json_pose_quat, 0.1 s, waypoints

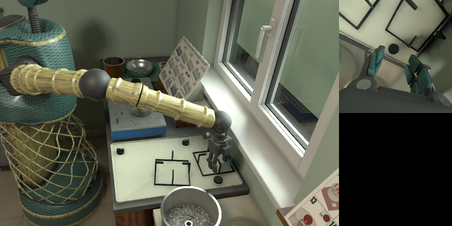R 1030 -287 114, 14 7 -99, 72 67 15, 62. Base. Camera 983 -1243 1006, -16 81 -57, 97 23 5
{"arm": {"position": [1.030, -0.287, 0.114], "rotation": [0.050, 0.399, 0.914, 0.060], "gripper": 0.062}, "base": [0.000, 0.000, 0.000]}

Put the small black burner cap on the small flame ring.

{"arm": {"position": [1.035, -0.285, 0.077], "rotation": [0.004, 0.518, 0.855, 0.011]}}
